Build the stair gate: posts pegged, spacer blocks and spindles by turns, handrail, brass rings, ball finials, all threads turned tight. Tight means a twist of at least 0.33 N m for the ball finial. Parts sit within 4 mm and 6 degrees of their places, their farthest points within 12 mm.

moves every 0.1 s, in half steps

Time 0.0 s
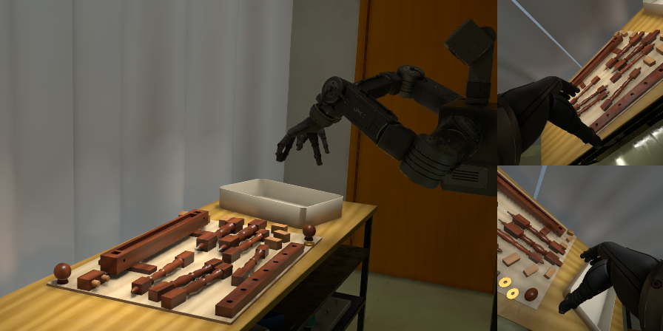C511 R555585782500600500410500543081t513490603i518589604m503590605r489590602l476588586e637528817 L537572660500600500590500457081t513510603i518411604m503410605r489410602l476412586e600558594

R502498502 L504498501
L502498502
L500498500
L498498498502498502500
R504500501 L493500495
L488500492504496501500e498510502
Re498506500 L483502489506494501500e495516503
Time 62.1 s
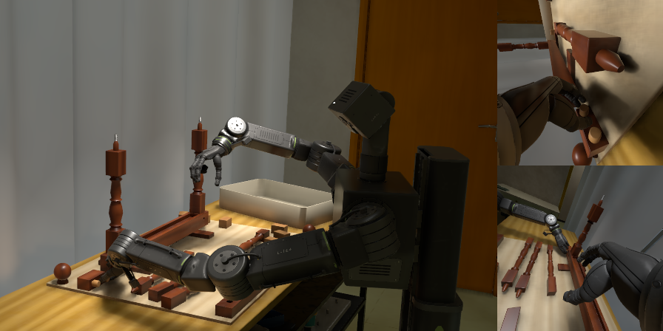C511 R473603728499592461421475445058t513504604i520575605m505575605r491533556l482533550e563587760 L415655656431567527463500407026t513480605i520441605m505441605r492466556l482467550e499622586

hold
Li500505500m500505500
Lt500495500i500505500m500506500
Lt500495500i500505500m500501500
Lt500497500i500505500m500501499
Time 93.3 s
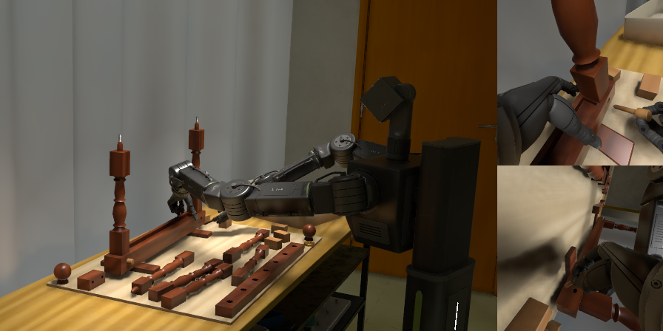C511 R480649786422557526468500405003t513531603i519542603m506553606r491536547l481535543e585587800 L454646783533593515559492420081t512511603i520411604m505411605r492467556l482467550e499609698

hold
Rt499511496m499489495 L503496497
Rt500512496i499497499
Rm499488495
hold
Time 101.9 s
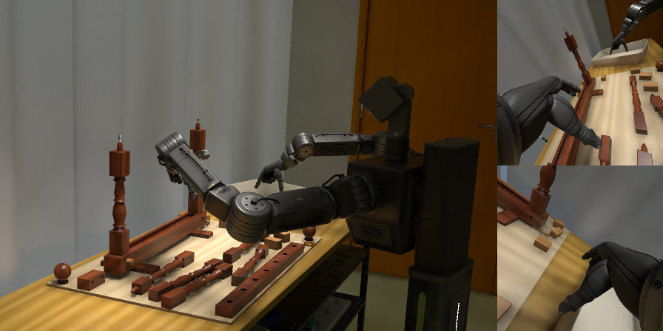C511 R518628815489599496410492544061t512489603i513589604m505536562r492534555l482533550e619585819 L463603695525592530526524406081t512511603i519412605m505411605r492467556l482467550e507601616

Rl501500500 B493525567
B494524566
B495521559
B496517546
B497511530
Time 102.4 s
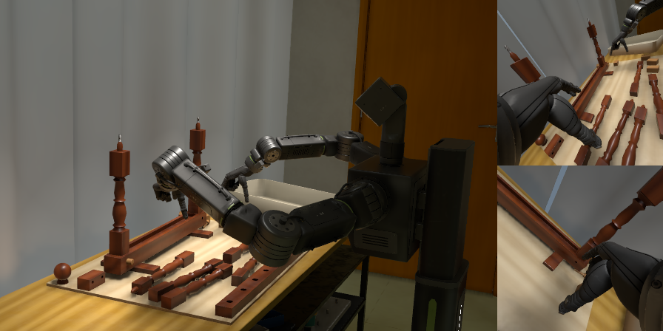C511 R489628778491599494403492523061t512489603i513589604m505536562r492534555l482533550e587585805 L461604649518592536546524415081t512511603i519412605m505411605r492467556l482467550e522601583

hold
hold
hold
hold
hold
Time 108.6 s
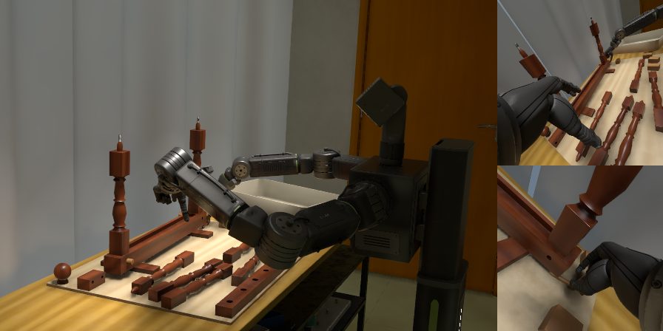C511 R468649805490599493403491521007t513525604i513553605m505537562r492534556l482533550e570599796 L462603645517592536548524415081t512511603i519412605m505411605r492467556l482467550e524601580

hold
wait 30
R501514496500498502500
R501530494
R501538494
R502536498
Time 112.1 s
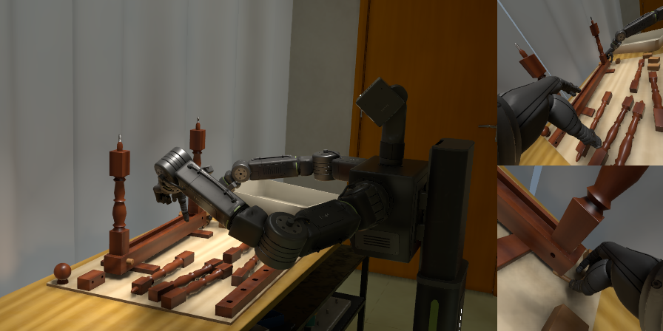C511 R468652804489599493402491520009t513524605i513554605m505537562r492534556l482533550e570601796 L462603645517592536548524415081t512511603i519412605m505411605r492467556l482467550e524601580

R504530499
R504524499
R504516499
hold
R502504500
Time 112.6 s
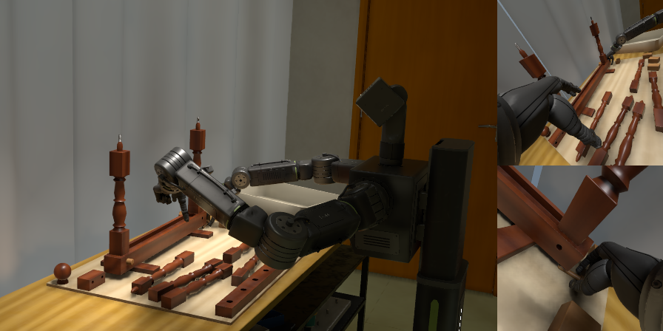C511 R468657804489599493402491520009t513524605i513554605m505537562r492534556l482533550e569603795 L462603645517592536548524415081t512511603i519412605m505411605r492467556l482467550e524601580

hold
hold
hold
hold
hold
Rt500501500
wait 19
R500500500499500494500t500504500i500498500
R500500500498500490500t500506500i500495500
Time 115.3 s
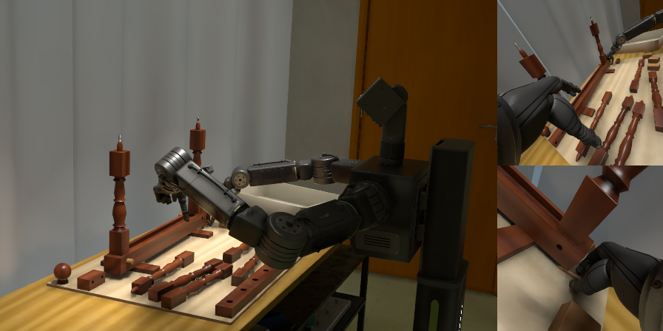C511 R468657804491599493402492520007t513525605i513553605m505537562r492534556l482533550e569603795 L462603645517592536548524415081t512511603i519412605m505411605r492467556l482467550e524601580

R500500500498500490500i501495500
Rt500506500i501495500
Rt500506499i500495500
Rt500506499i500495500
Rt500504499i500497499
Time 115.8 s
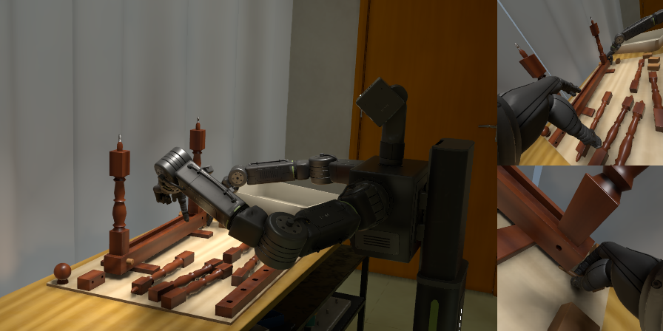C511 R468657804494600492402496520000t512530605i513548606m505537562r492534556l482533550e567603793 L462603645517592536548524415081t512511603i519412605m505411605r492467556l482467550e524601580

Rt501508498i502492497m500500498r500500498l500500499
Rt501510497i502490496m500500497l501500498
Ri501491496r500500497
Rt501512496i501491496m500500497l501500498
Ri501491497r500500498l500500498
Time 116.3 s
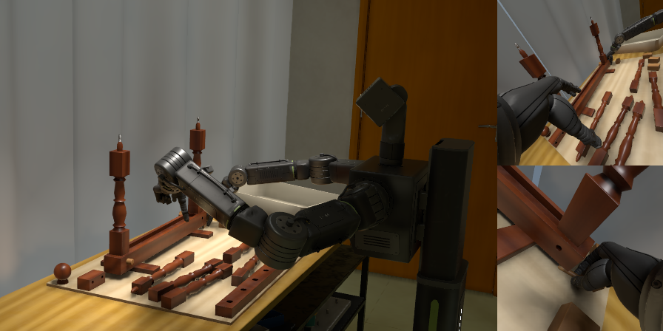C511 R468657804494600492402496520000t512531605i513547605m505537559r492534553l483533548e567603793 L462603645517592536548524415081t512511603i519412605m505411605r492467556l482467550e524601580

Rm500500497r500500498l500500498
hold
Rt502510497m500500497r500500498l500500498
hold
Rm500500498r500500498l500501498
Rm500500498r500500498
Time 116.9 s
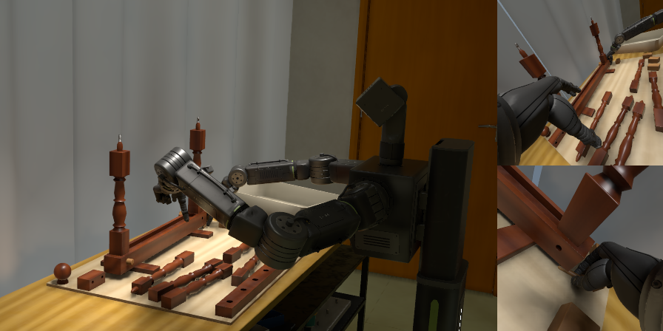C511 R468657804494600492402496520000t512531605i513548606m505537555r492534549l482534544e567603793 L462603645517592536548524415081t512511603i519412605m505411605r492467556l482467550e524601580

hold
hold
R506496499m500501499r499501499l500501499
R512492497
R521492493
R529490492
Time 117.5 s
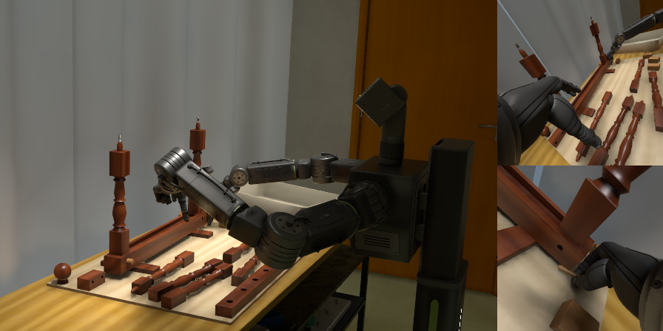C511 R469656803494600492402496520000t512531605i513548606m505538553r491534548l482535543e568602795 L462603645517592536548524415081t512511603i519412605m505411605r492467556l482467550e524601580

R533474491t501510497i502490496r500501499e530474524
R532454489500502500500
R530444485496520499500
R528446479491542498500
R524462476487566497500
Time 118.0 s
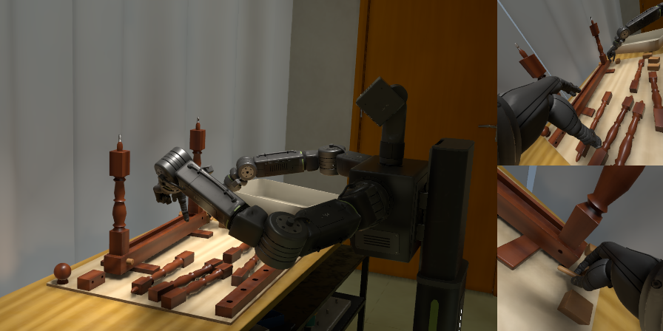C511 R475648800494599491405497533000t512531605i514547605m505538553r491535547l482535543e575596799 L462603645517592536548524415081t512511603i519412605m505411605r492467556l482467550e524601580

R519478473485582497500
R516490472483590498500
R514494470483594498500e473480479
R514496470483594498500
R514496470483596498500
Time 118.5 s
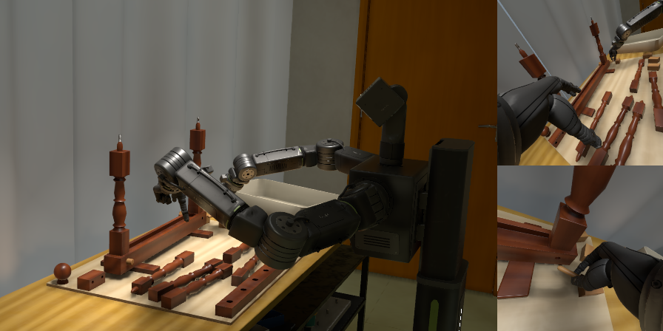C511 R478646794488598485441505581000t512531605i514547605m505538553r491535547l482535543e572591798 L462603645517592536548524415081t512511603i519412605m505411605r492467556l482467550e524601580

R514498470483596498500e452476459
R514500470483596496500e448462450
R516498470483596496500e444448441
R516498470483594496500e445450436
R512498473485588497500t503511497r500501500e447458434
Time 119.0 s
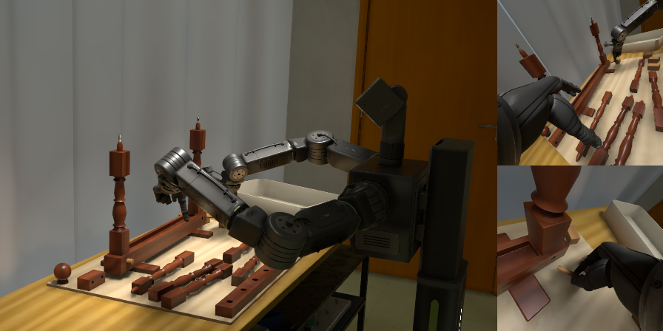C511 R480646788479596484502517598000t512531605i514547605m505538553r491535547l482535543e563584789 L462603645517592536548524415081t512511603i519412605m505411605r492467556l482467550e524601580

R506500478487578497500e449470433
R490506490489556498500e449490437
R474512502494532499500e456514446
R475512506e465520461
R485508505
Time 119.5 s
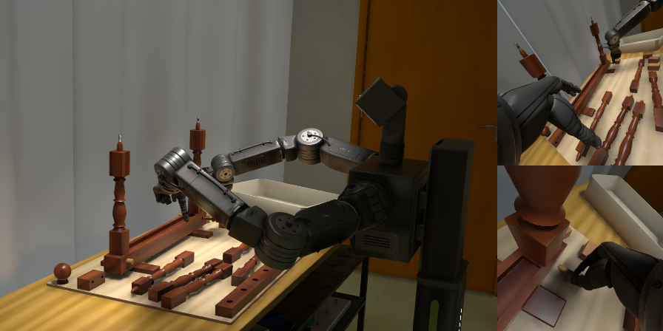C511 R476648787475596485532523592000t513531605i514547605m505538553r492536547l482535543e554582778 L462603645517592536548524415081t512511603i519412605m505411605r492467556l482467550e524601580

R497502503500502500500
hold
hold
hold
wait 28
R500498502499506496500
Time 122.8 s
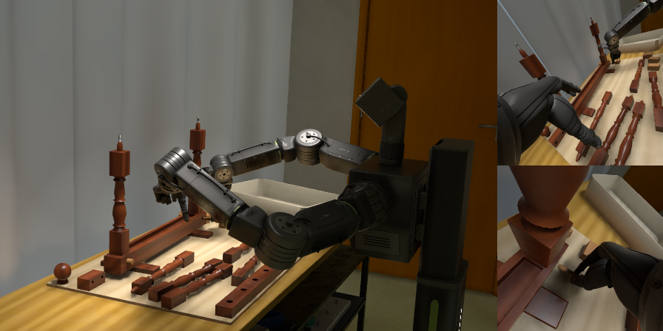C511 R476648787475596485533522592000t513531605i514547605m505538553r492536547l482535543e553582777 L462603645517592536548524415081t512511603i519412605m505411605r492467556l482467550e524601580

R497498503498510492500e479512468
R496498501498510492500
hold
hold
hold
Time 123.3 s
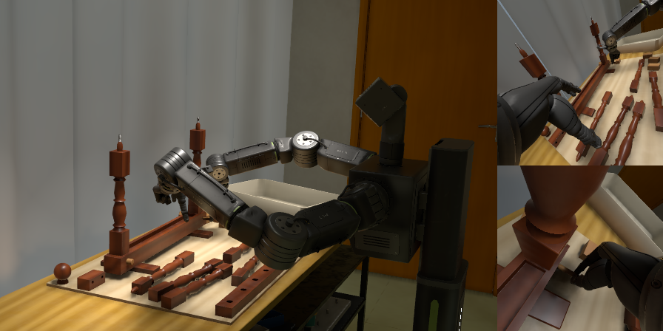C511 R475648787479597486538522590000t513531605i514547605m505538553r492536547l482535543e550583773 L462603645517592536548524415081t512511603i519412605m505411605r492467556l482467550e524601580

hold
hold
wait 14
Rt501511496
hold
hold
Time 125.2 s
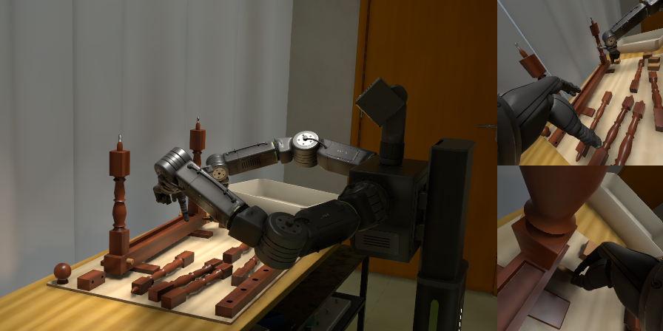C511 R475648787478597486538522590000t513531605i514547605m505538553r492536547l482535543e550583773 L462603645517592536548524415081t512511603i519412605m505411605r492467556l482467550e524601580

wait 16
R504498501
hold
R502498502
R500500502
R497500503
R495500503
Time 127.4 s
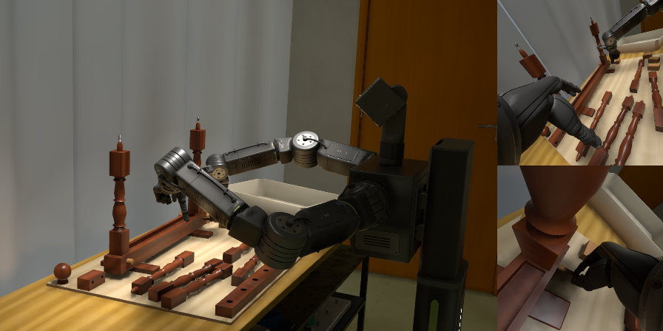C511 R475648788479597486538522590000t512531605i514547605m505538553r492536547l482535543e550584773 L462603645517592536548524415081t512511603i519412605m505411605r492467556l482467550e524601580

R495498503
R495498503
Rt503510497
hold
hold
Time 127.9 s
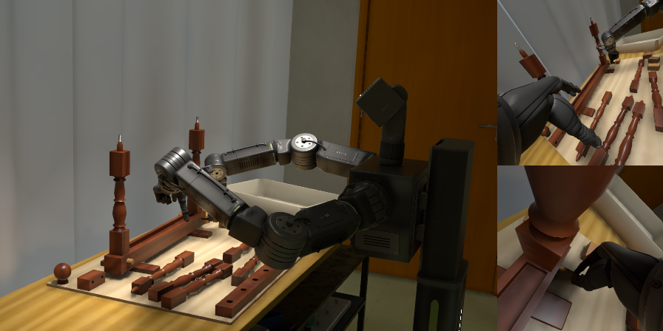C511 R474648788479597486538522590000t512531605i514548605m505538553r492536547l482535543e549585771 L462603645517592536548524415081t512511603i519412605m505411605r492467556l482467550e524601580

R504498501
hold
hold
hold
hold
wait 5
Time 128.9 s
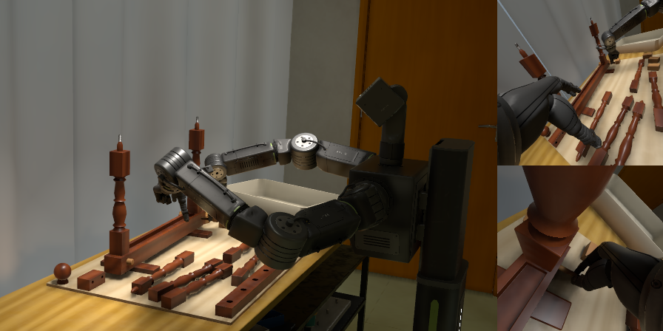C511 R474648788479597486538522590000t513531605i514547605m505538553r492536547l482535543e549585771 L462603645517592536548524415081t512511603i519412605m505411605r492467556l482467550e524601580

hold
hold
hold
hold
hold
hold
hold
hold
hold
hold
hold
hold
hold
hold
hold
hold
Rt504510497
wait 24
Rt502510497
hold
hold
L503506532498498500500
L501516563496494501500
L499526600494490501500
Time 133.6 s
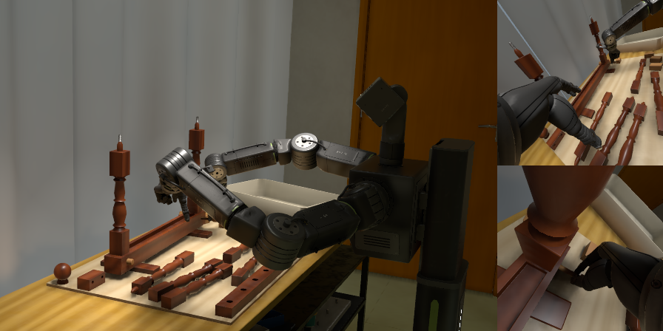C511 R474648788478597486538522590000t513531605i514547605m505538553r492536547l482535543e549585771 L462605651516592535549523416081t512511603i519412605m505411605r492467556l482467550e523601581

L500532621492488502500
L498536633492488502500
L500536639492488502500
L500538641492486502500
L500538641492486502500
